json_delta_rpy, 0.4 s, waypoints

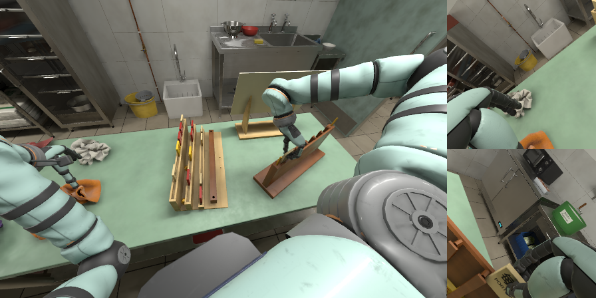R 271 -402 210, -4 0 -100, -98 -19 4, 3, tips 13 32 104, 20 48 105, 5 47 106. L 484 199 238, 0 0 -100, -100 0 0, 81, tips 13 10 103, 18 -89 104, 3 -90 105. Base. Head -29 46. Camera 107 -40 605, 55 -33 -77, -48 -88 4

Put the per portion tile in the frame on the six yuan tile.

{"right": {"position": {"x": 0.4, "y": 0.3, "z": -18.5}, "rotation": {"roll": 0.0, "pitch": -0.2, "yaw": 0.0}, "grip": 0.00, "thumb": {"thumb_x": 0.8, "thumb_y": 11.8, "thumb_z": -4.1}, "index": {"index_x": -1.6, "index_y": -6.4, "index_z": -2.5}, "middle": {"middle_x": -0.2, "middle_y": -6.1, "middle_z": -3.0}}, "left": {"position": {"x": 0.2, "y": 0.1, "z": -0.2}}, "base": {"forward": 0.2, "left": 0.2, "turn_left": 0.0}}
